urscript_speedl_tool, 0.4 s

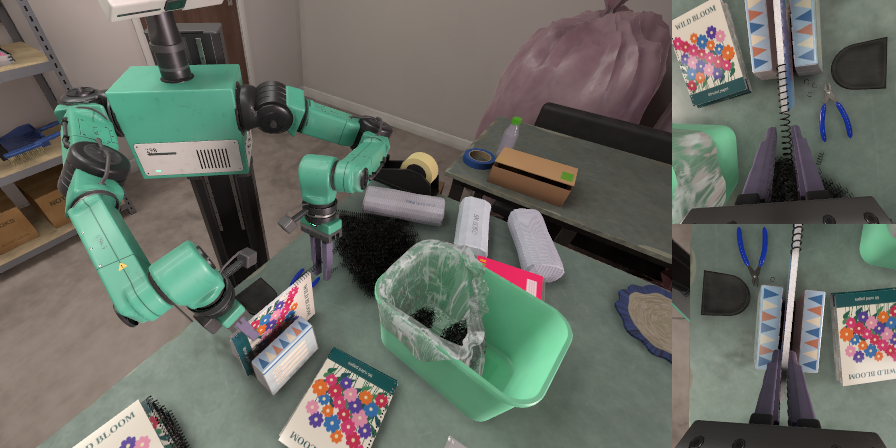R -155 583 324, 20 97 15, 75 -5 -65, 6. L -22 579 466, 2 97 -24, -75 17 64, 18. Camera 708, 1 68 73, 100 -1 0

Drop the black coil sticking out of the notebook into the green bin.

speedl(in_tool([0.000, 0.000, 0.000, 0.00, 0.00, 0.00]), a=5) # right
rq_move(243) # right
speedl(in_tool([0.026, 0.030, -0.049, 0.00, 0.00, 0.00]), a=5) # left
rq_move(198) # left
